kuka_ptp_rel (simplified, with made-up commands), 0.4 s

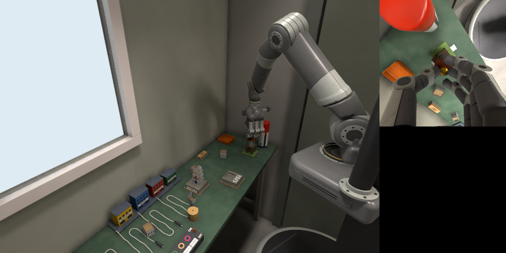R joints -33 35 -45 116 22 51 151, 540 -35 797, 0 0 -100, -95 30 0, 15, tips 0 -18 175, 30 10 175, 0 21 178, -30 11 175. Torso joints 646. Camera -240 778 1361, 80 -42 -42, -48 -87 -5

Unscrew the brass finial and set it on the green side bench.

PTP_REL {A1 8.91, A2 -4.22, A3 11.39, A4 0.51, A5 -8.44, A6 -4.27, A7 -36.88}
GRIP(0.7)
SET_thumb({thumb_x 0.0, thumb_y -6.0, thumb_z 3.6})
SET_index({index_x 0.0, index_y 3.7, index_z 1.3})
SET_middle({middle_x 0.0, middle_y 3.0, middle_z 1.2})
SET_ring({ring_x 0.0, ring_y 3.6, ring_z 1.2})
